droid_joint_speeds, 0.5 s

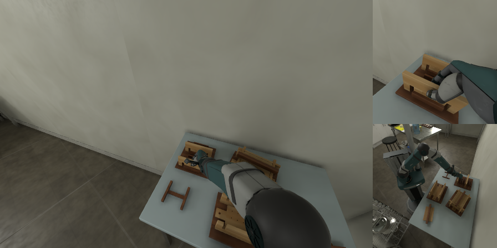R joints -75 41 100 -5 39, 201 640 933, -31 32 -90, 72 70 0, 7, tips 15 33 124, 20 55 125, 4 56 125. Torso joints 649. Base. Head 65 41. Camera -24 250 1609, 32 68 -66, 90 -43 0

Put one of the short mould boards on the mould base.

[0.00, -0.12, 0.00, 0.12, 0.00, 1.00, 0.000, 0.000, 0.000, 0.000, 0.000, 0.000, 0.000, 0.000, 0.000, 0.000, 0.000, 0.000, 0.000, 0.00, 0.00]
